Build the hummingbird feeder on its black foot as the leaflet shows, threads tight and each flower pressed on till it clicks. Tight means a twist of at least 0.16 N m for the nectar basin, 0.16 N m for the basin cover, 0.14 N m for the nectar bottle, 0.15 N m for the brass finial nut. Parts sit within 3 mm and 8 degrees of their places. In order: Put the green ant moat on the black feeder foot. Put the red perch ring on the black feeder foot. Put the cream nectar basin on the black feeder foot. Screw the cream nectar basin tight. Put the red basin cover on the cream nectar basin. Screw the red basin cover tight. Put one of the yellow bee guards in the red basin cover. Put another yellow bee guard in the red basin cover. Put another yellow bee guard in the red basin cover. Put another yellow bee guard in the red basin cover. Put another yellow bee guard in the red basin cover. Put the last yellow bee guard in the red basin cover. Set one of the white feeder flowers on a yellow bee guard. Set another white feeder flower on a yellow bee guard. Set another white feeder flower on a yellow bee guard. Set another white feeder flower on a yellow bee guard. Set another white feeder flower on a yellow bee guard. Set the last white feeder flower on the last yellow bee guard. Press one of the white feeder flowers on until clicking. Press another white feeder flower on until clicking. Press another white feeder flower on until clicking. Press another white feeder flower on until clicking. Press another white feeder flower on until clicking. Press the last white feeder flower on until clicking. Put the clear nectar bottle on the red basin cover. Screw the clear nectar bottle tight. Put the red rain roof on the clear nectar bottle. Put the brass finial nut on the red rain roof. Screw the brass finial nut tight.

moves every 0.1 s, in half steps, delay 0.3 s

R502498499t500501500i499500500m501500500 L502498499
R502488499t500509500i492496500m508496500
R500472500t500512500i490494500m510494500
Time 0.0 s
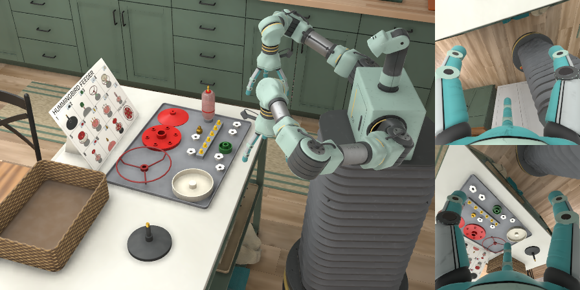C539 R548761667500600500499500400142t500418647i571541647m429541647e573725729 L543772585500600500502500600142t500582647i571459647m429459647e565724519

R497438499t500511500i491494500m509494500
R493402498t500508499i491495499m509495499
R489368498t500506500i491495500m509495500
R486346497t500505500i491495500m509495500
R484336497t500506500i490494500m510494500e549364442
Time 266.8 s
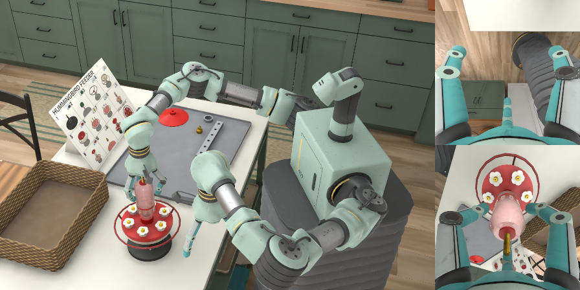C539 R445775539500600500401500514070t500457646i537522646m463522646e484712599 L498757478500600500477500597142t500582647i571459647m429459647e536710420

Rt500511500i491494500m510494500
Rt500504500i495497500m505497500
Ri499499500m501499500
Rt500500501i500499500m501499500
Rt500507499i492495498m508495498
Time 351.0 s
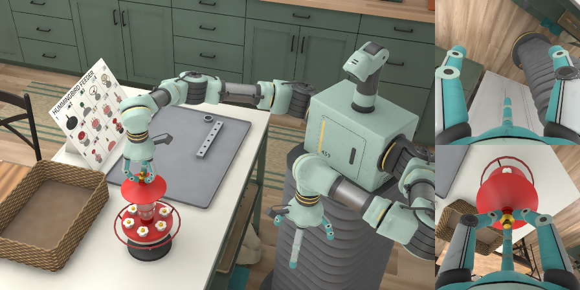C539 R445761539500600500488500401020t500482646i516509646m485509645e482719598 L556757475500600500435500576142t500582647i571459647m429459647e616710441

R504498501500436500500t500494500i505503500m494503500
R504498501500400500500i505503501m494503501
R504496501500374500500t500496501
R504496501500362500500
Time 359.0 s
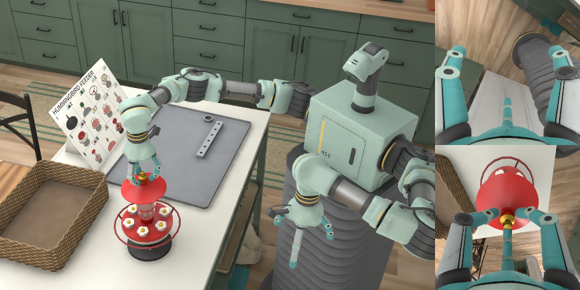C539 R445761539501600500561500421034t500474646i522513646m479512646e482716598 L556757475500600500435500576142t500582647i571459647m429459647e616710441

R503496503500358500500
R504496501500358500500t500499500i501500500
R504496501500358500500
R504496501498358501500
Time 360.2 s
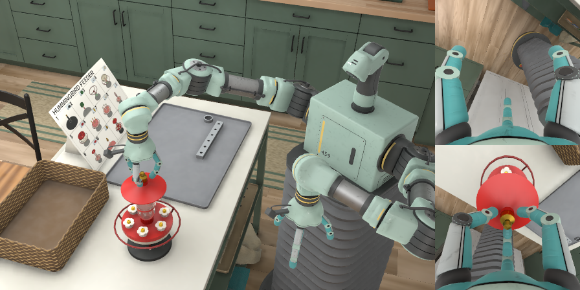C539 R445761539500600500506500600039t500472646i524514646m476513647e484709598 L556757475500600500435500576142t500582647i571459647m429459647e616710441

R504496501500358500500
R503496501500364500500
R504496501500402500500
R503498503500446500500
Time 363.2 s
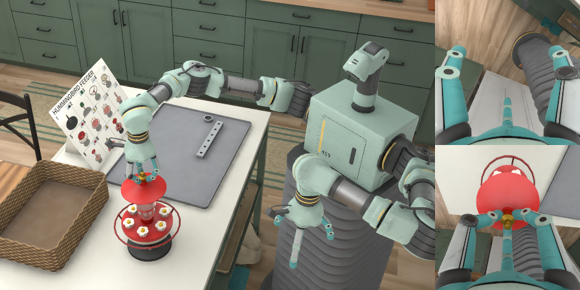C539 R446762539500600499571500571019t500482645i516508645m486508645e484711599 L556757475500600500435500576142t500582647i571459647m429459647e616710441

R503498503502642499500
R503498503502642499500e497520486
R503498503500642500500
R503498503500640500500t500517491i477490486m518487488
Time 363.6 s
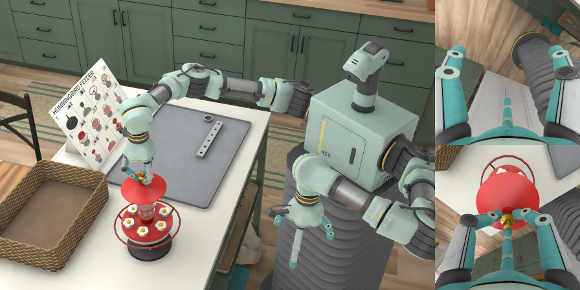C539 R446762539500600499600500499018t500482645i516508645m486508645e483713599 L556757475500600500435500576142t500582647i571459647m429459647e616710441

R506498504500628500500
R505496502500606500500t500511494i481499492m509485493
R504496501500584500500t500512494i479502491m509481492
R504496501500572500500t500514493i476503490m509476490
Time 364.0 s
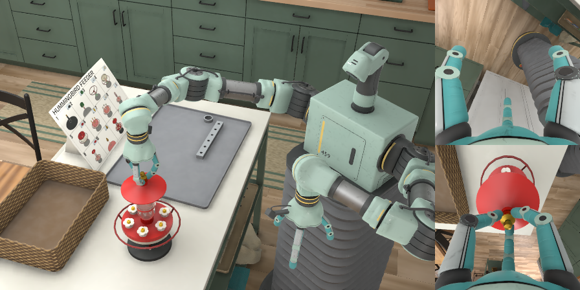C539 R445762539500600500569500428018t500483645i518504645m489512645e482715599 L556758475500600500435500576142t500582647i571459647m429459647e616710441

R502496499500566500500t501516491i474503488m511472487
R500496500500566500500i476506490m511471487
R498498501500554500500t501516492m510470486
R496498501501534502500i479505491m509468486
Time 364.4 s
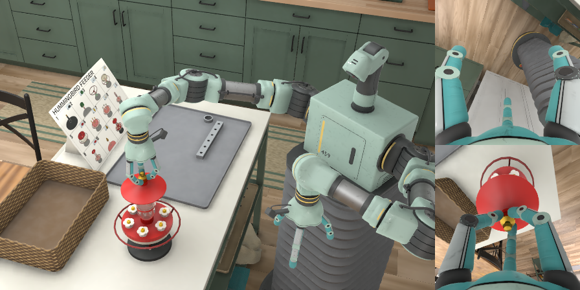C539 R446762539500600500522500402018t500483645i516499644m491516645e482717599 L556757476500600500435500576142t500582647i571459647m429459647e616710441

R497498503501516502500t501517491
Rt501518491i480506492
R498498505
Rt501518490i480507491m509468485
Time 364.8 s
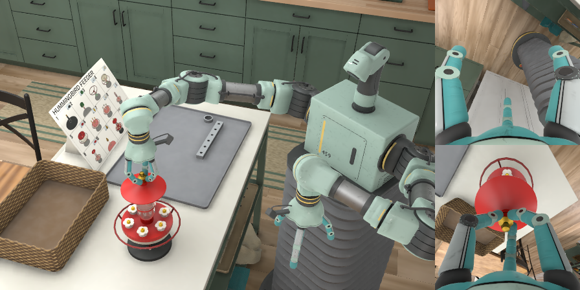C539 R446762539500600500491500400016t500483645i512502643m492516645e482718598 L556757475500600500435500576142t500582647i571459647m429459647e616710441

Rt501513493i485502493m509475489
Rt500505498i495501498m504494497
R498496505t500499500i501500500m499500500
R498494505t500497500i501501500m497500500
Rt500496500i502502500m495500501
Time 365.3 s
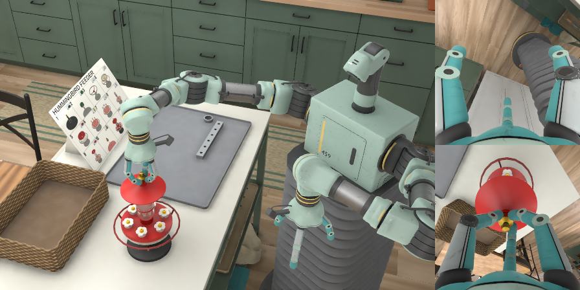C539 R446762538500600500489500401016t500483645i512503644m492516645e482718598 L556757475500600500435500576142t500582647i571459647m429459647e616710441

R499492504t500495500i502502499m495500500
R501490504500500500500t500487501i512511501m484502501
R503480503t500489501i514513501m481502500
R505466502i514514502m484499501
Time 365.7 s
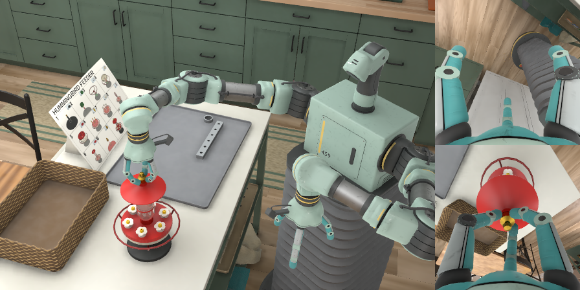C539 R446762539500600500488500401024t500480645i517504645m489520645e482718598 L556757475500600500435500576142t500582647i571459647m429459647e616710441

R508442505500494500500i505506501m493497500
R517428513500486500500t500499501i500501501m499497501
R540436534500466500500
R564456558500444500500t500499500
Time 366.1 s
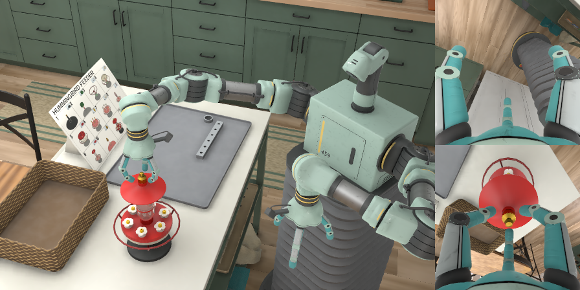C539 R446758539500600500488500401051t500468646i530517646m472519646e482717598 L556757476500600500435500576142t500582647i571459647m429459647e616710441

R584474578500426500500m500499500
R594482589500416500500
R597486592500412500500
R599486590502412499500
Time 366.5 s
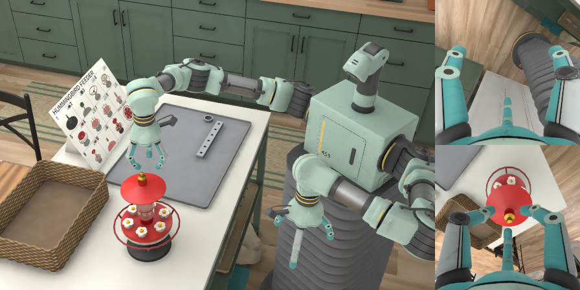C539 R452749545500600500509500400050t500467647i529517647m472517647e483710603 L556757475500600500435500576142t500582647i571459647m429459647e616710441

R589488581501420497500
R575488566501432497500
R556492548501450497500
R538494533502468499500
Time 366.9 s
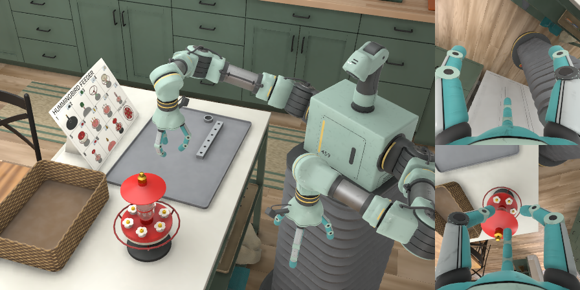C539 R467747560499600500555500416050t500467646i529517647m472517647e485710623 L556757476500600500435500576142t500582647i571459647m429459647e616710441

R523496517502482499500
R512496509
hold
hold
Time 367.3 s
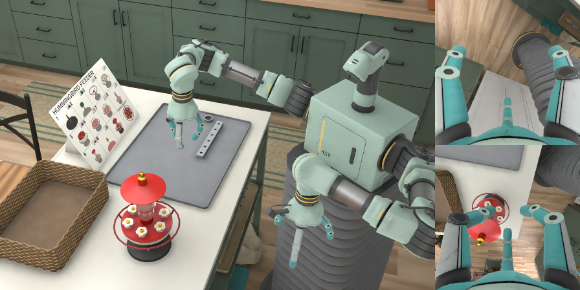C539 R476746568500600500576500435050t500467646i529517647m472517647e488709633 L556757476500600500435500576142t500582647i571459647m429459647e616710441

hold
hold
hold
hold
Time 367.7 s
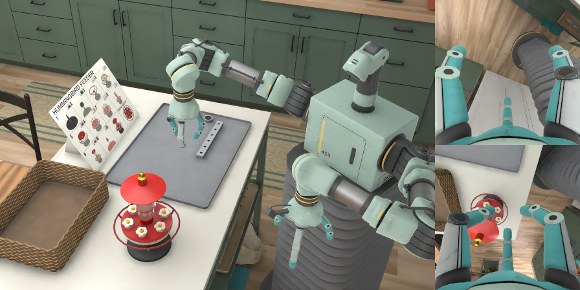C539 R477746568500600500577500437050t500467646i529517647m472517647e488709634 L556757475500600500435500576142t500582647i571459647m429459647e616710441

hold
hold
hold
hold
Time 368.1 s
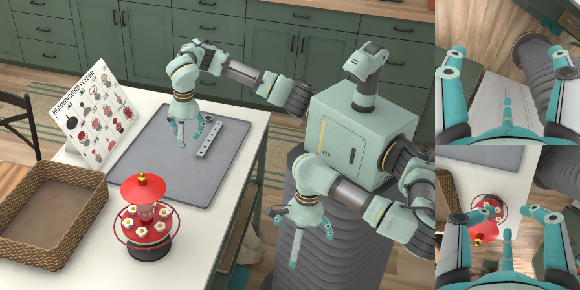C539 R477746568500600500577500437050t500467646i529517647m472517647e488709634 L556757476500600500435500576142t500582647i571459647m429459647e616710441

hold
hold
hold
hold
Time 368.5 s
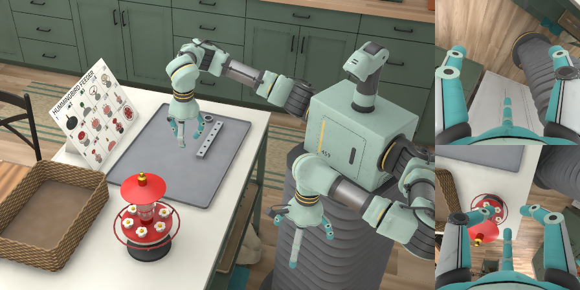C539 R477746568500600500577500437050t500467646i529517647m472517647e488709634 L556757476500600500435500576142t500582647i571459647m429459647e616710441

done
